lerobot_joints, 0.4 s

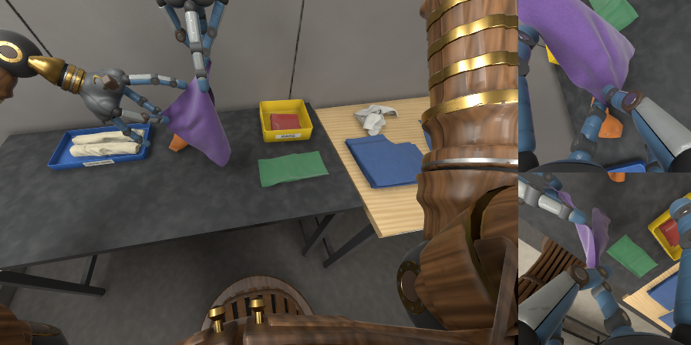R joints 21 119 -80 88 120 -100 164, 621 30 422, -1 0 -100, -4 -100 0, 0, tips 0 3 175, 115 0 177, -16 -6 175, -115 0 177. L joints 67 80 -72 115 -67 73 -124, 624 186 270, 11 -70 -71, -99 -16 0, 0, tips 0 9 182, 116 0 177, -2 -8 183, -116 0 177. Torso joints 264. Base. Head -10 54. Camera 109 -10 649, 58 -10 -81, -17 -99 0
{"right_j1.pos": 21.5, "right_j2.pos": 119.4, "right_j3.pos": -80.0, "right_j4.pos": 88.0, "right_j5.pos": 119.6, "right_j6.pos": -99.5, "right_j7.pos": 164.2, "right_grip.pos": 0, "right_thumb_x.pos": 0.0, "right_thumb_y.pos": 2.6, "right_thumb_z.pos": 174.9, "right_index_x.pos": 115.4, "right_index_y.pos": 0.1, "right_index_z.pos": 177.0, "right_middle_x.pos": -16.0, "right_middle_y.pos": -6.5, "right_middle_z.pos": 174.7, "right_ring_x.pos": -115.2, "right_ring_y.pos": -0.1, "right_ring_z.pos": 177.2, "left_j1.pos": 67.0, "left_j2.pos": 80.1, "left_j3.pos": -71.7, "left_j4.pos": 115.3, "left_j5.pos": -66.8, "left_j6.pos": 72.5, "left_j7.pos": -123.5, "left_grip.pos": 0, "left_thumb_x.pos": 0.0, "left_thumb_y.pos": 8.9, "left_thumb_z.pos": 181.9, "left_index_x.pos": 116.0, "left_index_y.pos": -0.1, "left_index_z.pos": 176.6, "left_middle_x.pos": -2.5, "left_middle_y.pos": -8.4, "left_middle_z.pos": 183.0, "left_ring_x.pos": -115.9, "left_ring_y.pos": 0.0, "left_ring_z.pos": 177.1, "t1.pos": 264.4, "forward.pos": 0.0, "left.pos": 0.0, "turn_left.pos": 0.0, "pan.pos": -9.9, "tilt.pos": 54.0}

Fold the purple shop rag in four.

{"right_j1.pos": 23.3, "right_j2.pos": 117.9, "right_j3.pos": -80.3, "right_j4.pos": 90.0, "right_j5.pos": 118.3, "right_j6.pos": -98.3, "right_j7.pos": 163.8, "right_grip.pos": 0, "right_thumb_x.pos": 0.0, "right_thumb_y.pos": 8.8, "right_thumb_z.pos": 171.0, "right_index_x.pos": 115.4, "right_index_y.pos": 0.1, "right_index_z.pos": 177.1, "right_middle_x.pos": -0.4, "right_middle_y.pos": -19.0, "right_middle_z.pos": 168.1, "right_ring_x.pos": -115.6, "right_ring_y.pos": -0.1, "right_ring_z.pos": 177.3, "left_j1.pos": 64.5, "left_j2.pos": 86.3, "left_j3.pos": -71.7, "left_j4.pos": 113.9, "left_j5.pos": -67.1, "left_j6.pos": 76.9, "left_j7.pos": -121.9, "left_grip.pos": 0, "left_thumb_x.pos": 0.0, "left_thumb_y.pos": -8.6, "left_thumb_z.pos": 172.0, "left_index_x.pos": 116.4, "left_index_y.pos": -0.1, "left_index_z.pos": 176.2, "left_middle_x.pos": -0.3, "left_middle_y.pos": 16.5, "left_middle_z.pos": 169.8, "left_ring_x.pos": -115.6, "left_ring_y.pos": 0.0, "left_ring_z.pos": 177.2, "t1.pos": 264.4, "forward.pos": 0.0, "left.pos": -0.1, "turn_left.pos": 0.0, "pan.pos": -9.9, "tilt.pos": 54.0}
